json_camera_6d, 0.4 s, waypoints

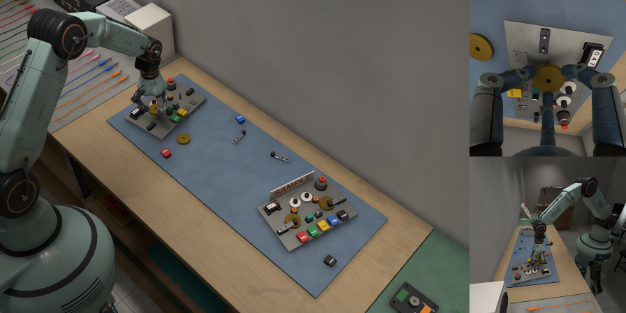R -264 -164 1633, -1 63 78, -54 -66 53, 42, tips 0 -28 146, 26 15 146, -25 15 147. Base. Camera 2085, 2 -64 -77
{"arm": {"position": [-0.264, -0.164, 1.633], "rotation": [-0.844, 0.414, -0.340, -0.536, -0.660, 0.526], "gripper": 0.042, "thumb": [0.000, -0.028, 0.146], "index": [0.026, 0.015, 0.146], "middle": [-0.025, 0.015, 0.147]}, "base": [0.000, 0.000, 0.000]}

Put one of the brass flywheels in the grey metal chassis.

{"arm": {"position": [-0.266, -0.161, 1.634], "rotation": [-0.845, 0.410, -0.344, -0.535, -0.661, 0.526], "gripper": 0.027, "thumb": [0.000, -0.014, 0.141], "index": [0.010, 0.005, 0.140], "middle": [-0.008, 0.004, 0.139]}, "base": [-0.001, 0.000, 0.000]}
